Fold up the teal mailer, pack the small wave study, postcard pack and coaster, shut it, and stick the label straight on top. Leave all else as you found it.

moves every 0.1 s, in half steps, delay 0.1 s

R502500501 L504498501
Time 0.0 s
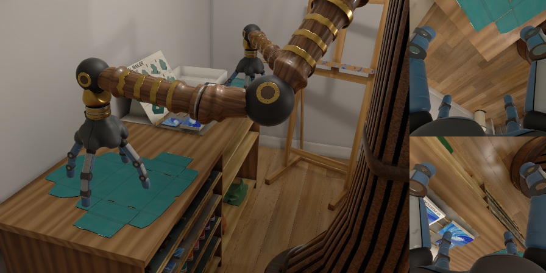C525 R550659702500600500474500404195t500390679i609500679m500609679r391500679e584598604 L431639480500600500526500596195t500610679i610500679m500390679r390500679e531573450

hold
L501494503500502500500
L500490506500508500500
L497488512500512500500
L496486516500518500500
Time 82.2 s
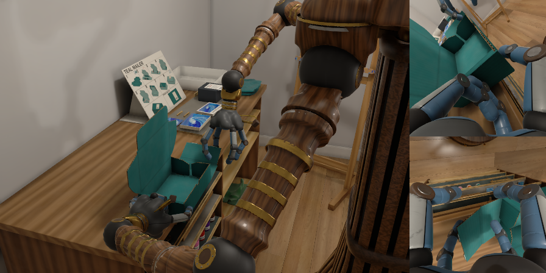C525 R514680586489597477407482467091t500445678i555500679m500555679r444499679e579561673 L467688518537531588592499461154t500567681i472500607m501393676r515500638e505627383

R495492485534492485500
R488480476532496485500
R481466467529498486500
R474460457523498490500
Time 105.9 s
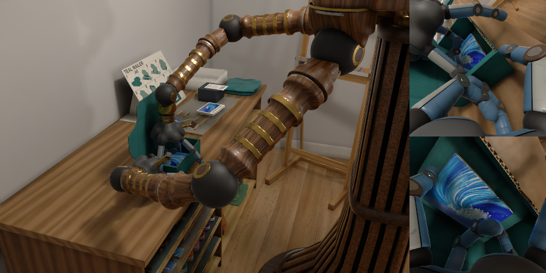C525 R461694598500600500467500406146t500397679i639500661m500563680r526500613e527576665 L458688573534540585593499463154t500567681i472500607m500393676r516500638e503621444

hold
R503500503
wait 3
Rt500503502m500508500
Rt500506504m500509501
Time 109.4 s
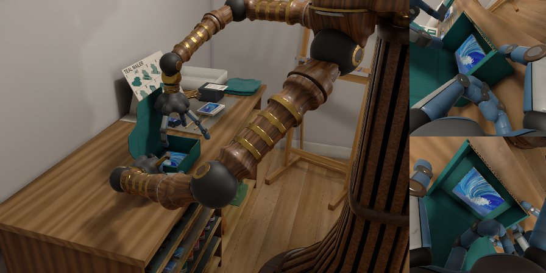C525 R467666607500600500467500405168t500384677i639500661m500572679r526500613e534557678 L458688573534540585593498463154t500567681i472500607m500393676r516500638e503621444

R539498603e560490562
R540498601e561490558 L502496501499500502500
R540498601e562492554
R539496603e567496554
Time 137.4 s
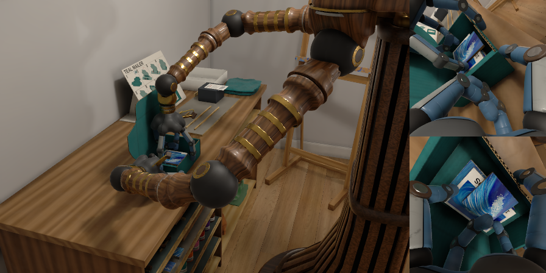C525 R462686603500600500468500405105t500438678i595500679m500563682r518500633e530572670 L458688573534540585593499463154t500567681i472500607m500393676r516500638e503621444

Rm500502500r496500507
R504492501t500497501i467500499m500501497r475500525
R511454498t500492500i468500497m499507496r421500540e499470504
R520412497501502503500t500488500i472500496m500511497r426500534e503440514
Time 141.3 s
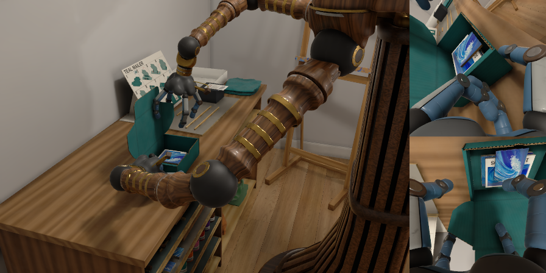C525 R467654624477597508409482464126t500426679i575500679m502571679r421502679e548548693 L458688573534541585593499463154t500566681i472500607m500392676r516500638e502621444

R512516447499512513500m497505500r508496500e476518480
R516524448505492509500m498506500r509497500e469512471
R516526459507476503500r509499500e472508472
R515524472510466497500m501500500r509501500
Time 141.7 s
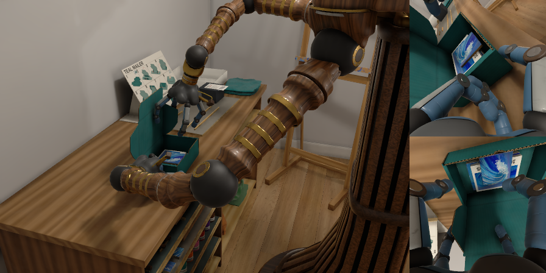C525 R469657615470595510408474470130t500426679i575500679m498576679r423497679e544551689 L458688573534541585593499463154t500566681i472500607m499392676r516500638e502621444

R511520483509464493500m502498500r508502500
R507518488508464490500r507503500
R503516493508462490500r505504500
R501516496506462490500r503504500e487494484
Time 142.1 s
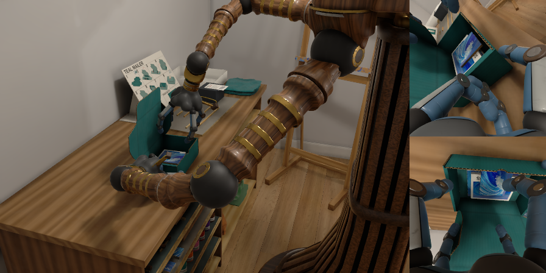C525 R471663610472596509420482443130t500426679i575500679m500575679r429497679e540551685 L458688573534541585593499463154t500566681i472500607m499392676r516500638e503621444

R497512501506464490500r501504500
R494510504506464491500r499504500
R490510509506464491500r498504500
R483508515507466494500r497504500
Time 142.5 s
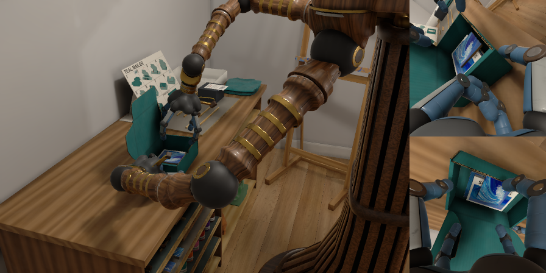C525 R470666610477597507437491423130t500426679i575500679m500575679r430499679e538550683 L458688573534540585593499464154t500566681i472500607m499392676r516500638e503621443

R476506517506472496500r496503500e491500490
R474504518505480498500r496502500e491502490
R483500511503490499500r495502500e494504493
R494500504r495501500e497504497
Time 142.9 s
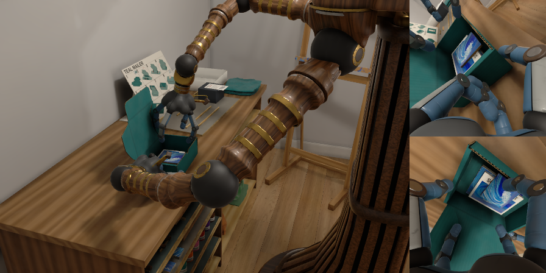C525 R465667614479597507452496412130t500426679i575500679m500575679r428501679e537549681 L458688573533540585593499464154t500566681i472500607m499392676r516500638e503621444

R497498501r495501500
R499498502r495501500
R499498502r494501500
R499498502
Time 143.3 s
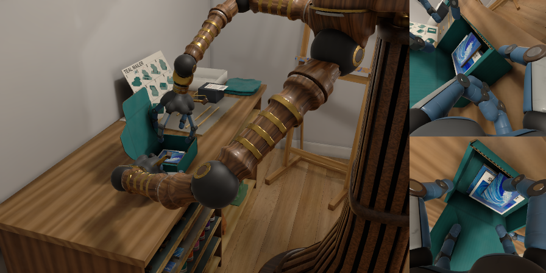C525 R464667614479597507453496412130t500426679i575500679m500575679r428501679e537549681 L458688573533540585594499465155t500566681i472500607m499392676r516500638e503621443

R499498502r494500500
R504496501r494500500
R527490496501500503500
R554482489502498505500r494500499
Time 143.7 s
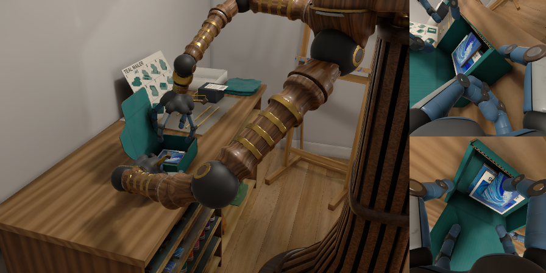C525 R464667614478597507453496412130t500426679i575500679m500575679r425501679e537549681 L458688573533540585594499465155t500566681i472500607m499392676r516500638e503621443

R569472488503494508500e518470515
R570460485505490509500r497500499e514458508
R547452462505484504500r499500500
R516448437505480498500r501500500
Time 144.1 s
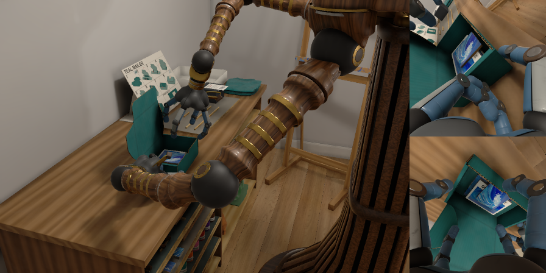C525 R478660610472596509458496409130t500426679i575500679m500575679r421500678e540542684 L458688573533540585593499464154t500566681i472500607m499392676r516500638e503621443

R486452420505482493500r503500500
R467456410502484490500r504500500e450482429
R459456407500484489500
R464458415501486492500
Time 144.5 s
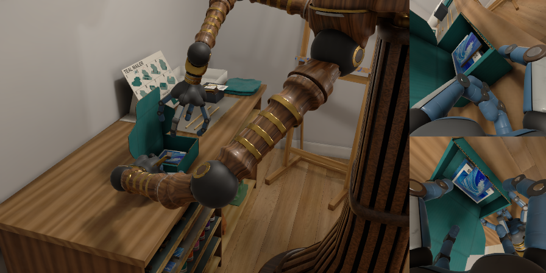C525 R473650592476597507471500404130t500426679i575500679m500575679r424500678e533537673 L458688573534540585593499463154t500566681i472500607m500392676r516500638e503621444

R482474448500492496500
R496490483
R504498501500498500500
hold
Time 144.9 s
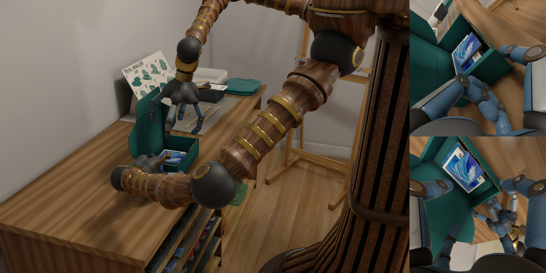C525 R470646582479598507476501403130t500426679i575500679m500575679r424500679e528536664 L458688573534541585593499463154t500566681i472500607m500392676r516500638e502621444

R502498501
R498496495
R484480464499494497500e482498465
R466466433500486494500e468498438
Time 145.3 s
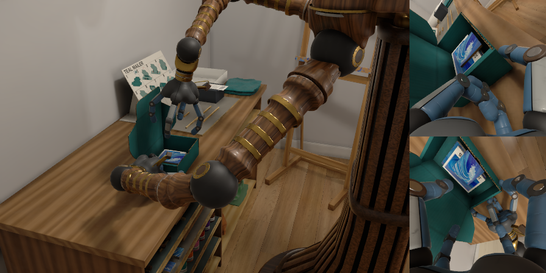C525 R469645581479598507477502403130t500426679i575500679m500575679r425500679e527536664 L458688573534541585593499463154t500566681i472500607m500392676r516500638e503621444

R444466435503480493500e464510432
R427476461503478493500e470524445
R419486494502478494500e479528462
R423502517501478496500e484532474
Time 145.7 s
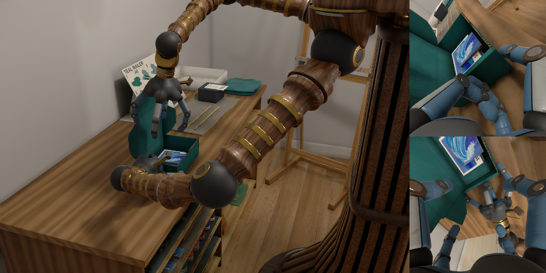C525 R455639569485599505493504400130t500426679i575500679m500575679r425500679e521537651 L458688573534540585593499463154t500566681i472500607m500392676r516500638e503621444

R445534519500484500500e486542482
R471562514501490503500e488548487
R496562509503486503500e493540495
R510542508504476501500
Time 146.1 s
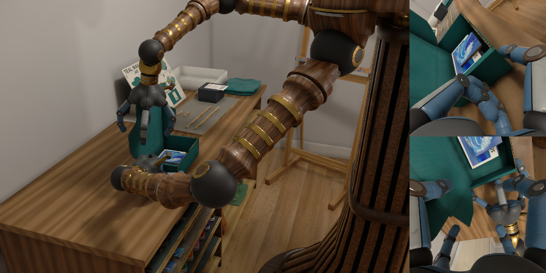C525 R444648573486599505504506400130t500426679i575500679m500575679r425500679e518545647 L458688573534541585593499463154t500566681i472500607m500392676r516500638e503621444

R518522509504468501500
R519508512506466502500
R523502513507464503500e506494513
R525502514509464506500e506490513
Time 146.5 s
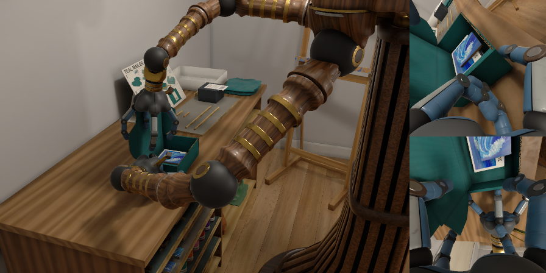C525 R447653575484599505528510405130t500426679i575500679m500575679r424500678e518548649 L458688573534541585593499463154t500566681i472500607m500392676r516500638e503621444

R528502517510464506500e507492516
R528504522510464506500r503501501e510488519
R531508529512466507500t500498501r505501501
R536512534512470509500r507502501
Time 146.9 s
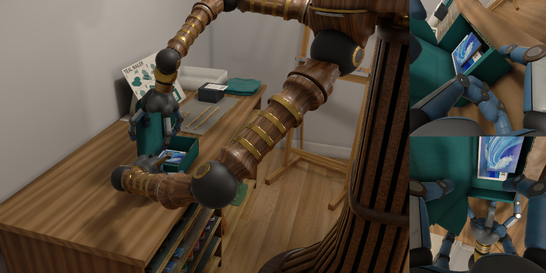C525 R452654579477597507552519417128t500428679i575500679m500575679r420499679e521544653 L458688573534540585593499464154t500566681i472500607m500392676r516500638e503621444

R541518538507488509500t500497500r508502500
R546524537501508509500t500496500r509502500
R538526528495524507500t500498500r510500500e511512526
R529524518490532503500t500501500r510498500e506520517
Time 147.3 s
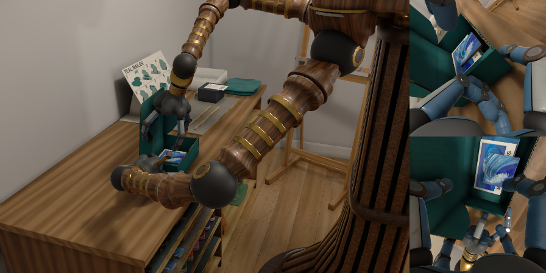C525 R460658586470595510554526420131t500424679i575500679m500575679r422502679e524542660 L458688573534540585593499463154t500566681i472500607m501392676r516500638e503621444

R519522512487536499500t500501500e503530514
R513520510488538497500r508497500e502532511
R508518507489538496500e500532506
R504516506489538496500r505496500e499530504
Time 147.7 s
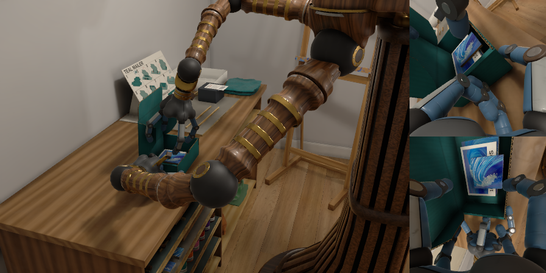C525 R464663588472596509531518407131t500425679i575500679m500575679r428502679e526547664 L458688573534540585593499463154t500566681i472500607m501392676r516500638e502621444

R498514506489538496500r502496500e502528507
R494514504488536497500r500496500e500530504
R486510503488536497500r499496500e499528502
R477506504490536498500r498496500
